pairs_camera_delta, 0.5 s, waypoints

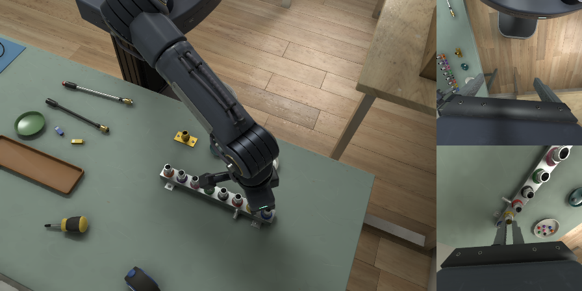R 81 116 801, 12 48 87, -26 -83 49, 12. L 88 -411 806, -2 52 86, 56 -70 44, 110. Camera 808, 2 -52 -85

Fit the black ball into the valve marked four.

R: position x=+19 y=-49 z=+14 rotation rx=-5.8 ry=-13.1 rz=+3.2 | L: position x=+0 y=+0 z=+0 rotation rx=-0.1 ry=+0.0 rz=+0.0
